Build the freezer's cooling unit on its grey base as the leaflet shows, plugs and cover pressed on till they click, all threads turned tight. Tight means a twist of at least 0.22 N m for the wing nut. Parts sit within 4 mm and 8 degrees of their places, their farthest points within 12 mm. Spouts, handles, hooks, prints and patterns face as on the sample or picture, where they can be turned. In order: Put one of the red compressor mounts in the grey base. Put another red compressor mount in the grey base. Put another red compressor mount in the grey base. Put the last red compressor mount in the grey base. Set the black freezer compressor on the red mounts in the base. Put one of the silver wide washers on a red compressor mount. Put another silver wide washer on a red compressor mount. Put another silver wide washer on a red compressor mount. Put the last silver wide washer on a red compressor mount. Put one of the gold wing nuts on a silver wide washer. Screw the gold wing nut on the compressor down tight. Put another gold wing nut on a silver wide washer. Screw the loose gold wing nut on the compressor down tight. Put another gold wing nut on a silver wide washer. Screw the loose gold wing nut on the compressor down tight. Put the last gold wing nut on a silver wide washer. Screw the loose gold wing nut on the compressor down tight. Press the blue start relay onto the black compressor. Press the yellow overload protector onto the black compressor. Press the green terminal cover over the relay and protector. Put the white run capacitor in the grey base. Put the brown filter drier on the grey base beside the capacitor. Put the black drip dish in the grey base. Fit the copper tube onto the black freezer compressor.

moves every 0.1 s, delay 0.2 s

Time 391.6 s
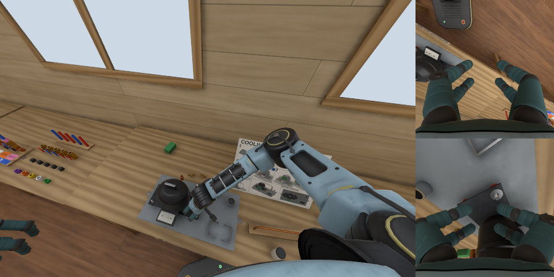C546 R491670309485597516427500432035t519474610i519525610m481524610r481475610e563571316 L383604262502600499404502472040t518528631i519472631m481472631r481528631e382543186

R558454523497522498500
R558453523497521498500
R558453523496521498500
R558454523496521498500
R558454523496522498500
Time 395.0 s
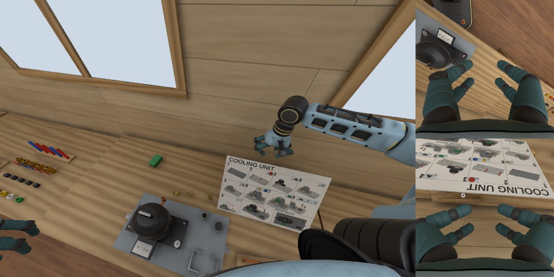C546 R562613338501600506402500518036t519474610i519526610m481526610r481474610e614551279 L382603261501600499404501472040t518528631i519472631m481472631r481528631e379543183

hold
hold
hold
hold
hold
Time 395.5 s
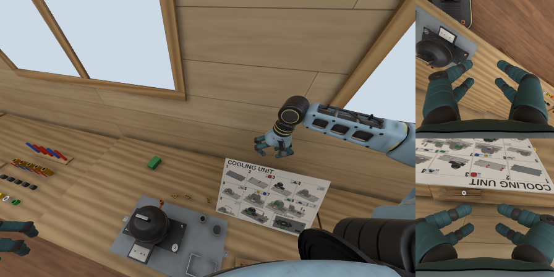C545 R562611339501600507402500518036t519474610i519526610m481526610r481474610e617551283 L382604262502600500404502471040t518528631i519472631m481472631r481528631e382543187

hold
hold
hold
hold
hold
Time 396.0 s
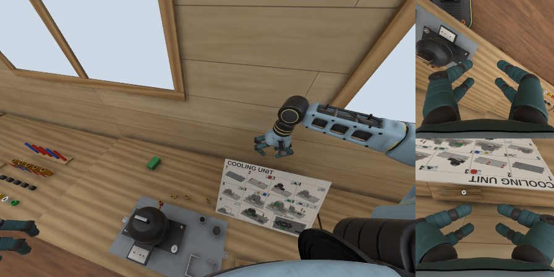C546 R562612338501600506402500518036t519474610i519526610m481526610r481474610e616551281 L382604262502600499404501472040t518528631i519472631m481472631r481528631e381543185

hold
R505506502
R510513505
R521525512
R531536518
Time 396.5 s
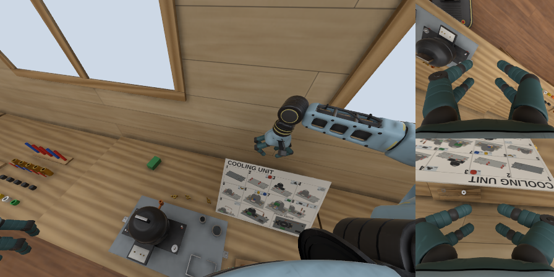C546 R562612339501600507402500518036t519474610i519526610m481526610r481474610e616551281 L382604262502600499404501472040t518528631i519472631m481472631r481528631e381543186

R541544524
R546549526
R548553526
R545557523
R541561518
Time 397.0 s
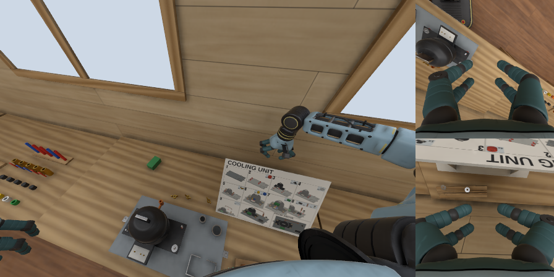C546 R577630348501600506402500518036t519474610i519526610m481526610r481474610e615553283 L382604262502600499404501472040t518528631i519472631m481472631r481528631e381543186

R536565513
R529566508e482515525
R524565505e479517525
R518557502e479519523
R513548500
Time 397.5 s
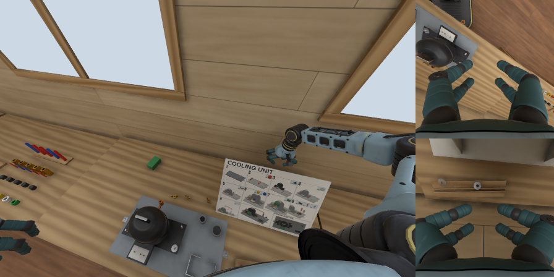C546 R592654355500600505402499518036t519474610i519526610m481526610r481474610e610557290 L382604262502600499404501472040t518528631i519472631m481472631r481528631e381543186

R508534499
R504523498
R502511499
hold
hold
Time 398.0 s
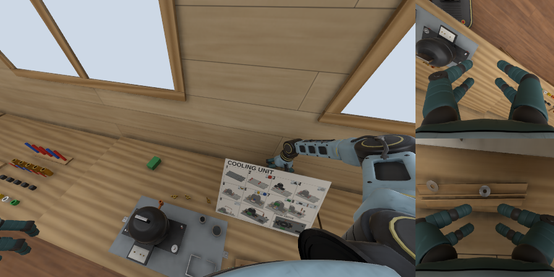C546 R597674355501600506402500518036t519474610i519526610m481526610r481474610e603565297 L382604262502600499404501472040t518528631i519472631m481472631r481528631e381543185

R500500499
hold
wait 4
R500506499
R500514499
R499524499
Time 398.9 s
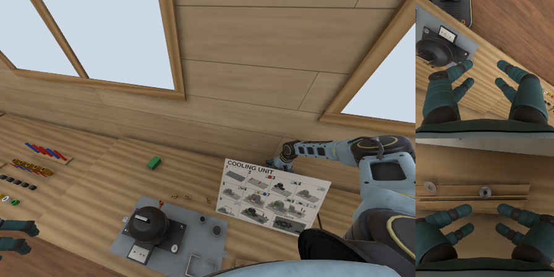C546 R597674356501600507402500518036t519474610i519526610m481526610r481474610e603565298 L382604262502600499404501472040t518528631i519472631m481472631r481528631e381543186

R499529499
R499529499
R500525499
R500520499
R500515499
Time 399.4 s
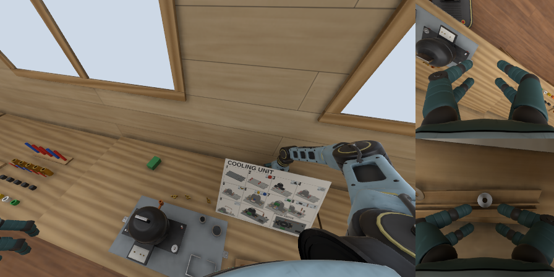C546 R597686355501600506402500518036t519474610i519526610m481526610r481474610e596574300 L382604262502600499404501472040t518528631i519472631m481472631r481528631e381543185

R500509499
R500504499
hold
hold
hold
